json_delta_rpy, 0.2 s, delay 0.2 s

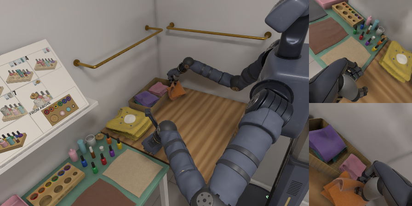R 658 -336 101, 9 -14 -99, 99 -10 11, 5, tips 14 31 125, 22 49 125, 4 52 127, -12 47 122, -28 49 110. L 488 232 153, 24 -74 -63, -57 -63 53, 31, tips 15 -24 124, 21 -70 125, 4 -70 125, -12 -69 122, -28 -72 110. Base. Camera 90 825 858, 44 -69 -58, -87 -48 -8

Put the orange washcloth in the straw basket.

{"right": {"position": {"x": 13.1, "y": -1.3, "z": 0.8}, "rotation": {"roll": 0.4, "pitch": -0.7, "yaw": 1.8}, "grip": 0.00}}
